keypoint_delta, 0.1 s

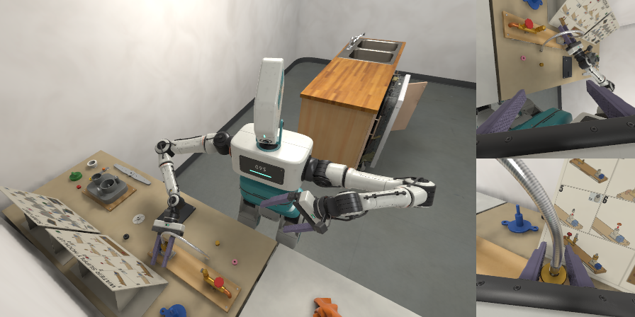R -374 963 473, -20 42 -89, -98 0 22, 39. L 97 718 509, -72 63 30, -58 -78 23, 128. Base. Camera 1033, -3 65 76, 100 5 0

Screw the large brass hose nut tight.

R508500501495500502503500500 L500500500
